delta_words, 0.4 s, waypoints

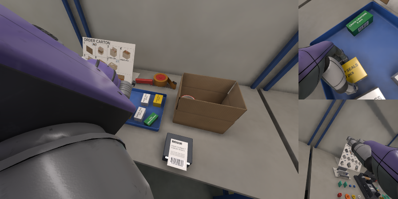R 581 270 -81, 33 87 38, 57 -50 65, 30, tips 55 104 74, 26 144 97, 4 153 102, -18 147 95. L -129 569 422, 36 93 2, 88 -33 -34, 50, tips 15 -13 124, 21 -78 125, 4 -78 125, -13 -76 122. Base. Head 51 48. Camera 601, 0 75 67, 100 0 0

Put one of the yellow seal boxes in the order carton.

R right 0 tipaway 0 close 1t500500500m500500501r500500500 L right 4 up 52 cw 2 close 18t500486498i500509499m500506499r500504499 B500500500 E500500
